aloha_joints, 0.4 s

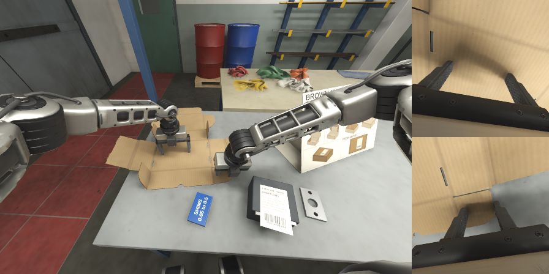R joints 96 36 -125 118 -115 56 -85, 391 -125 16, 21 6 -98, -6 -100 -8, 51. L joints 87 11 -113 63 -81 68 -130, 528 64 15, 0 0 -100, -1 -100 0, 104. Torso joints 398. Base. Head -8 44. Camera 120 -12 475, 72 -10 -69, -14 -99 0
[1.523, 0.188, -1.980, 1.098, -1.414, 1.179, -2.265, 0.94, 1.676, 0.621, -2.181, 2.054, -2.009, 0.972, -1.488, 0.47, 0.398, 0.000, 0.000, 0.000, -0.139, 0.766]

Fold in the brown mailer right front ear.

[1.512, 0.185, -1.991, 1.088, -1.410, 1.166, -2.272, 0.95, 1.680, 0.778, -2.144, 2.114, -2.005, 0.803, -1.560, 0.45, 0.398, 0.000, 0.000, 0.000, -0.140, 0.765]
